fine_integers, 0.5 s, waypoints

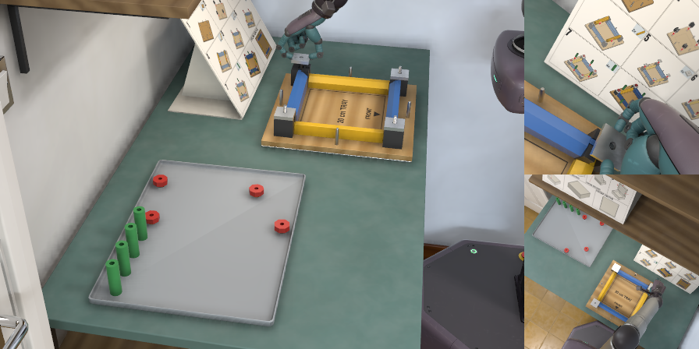R 611 -106 884, -8 5 -100, 100 -3 -8, 25, tips 16 20 107, 16 74 107, 6 45 63, -10 43 56, -22 42 51. Base. Camera 414 1660 1755, 14 -81 -57, -99 -17 0
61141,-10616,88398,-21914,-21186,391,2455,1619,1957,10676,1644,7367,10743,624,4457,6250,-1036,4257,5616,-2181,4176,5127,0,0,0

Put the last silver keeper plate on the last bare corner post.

61179,-10674,86955,-21848,-21310,274,956,1626,2789,10491,1747,6597,10484,626,4465,6253,-1058,4282,5587,-2139,4173,5122,7,9,-1
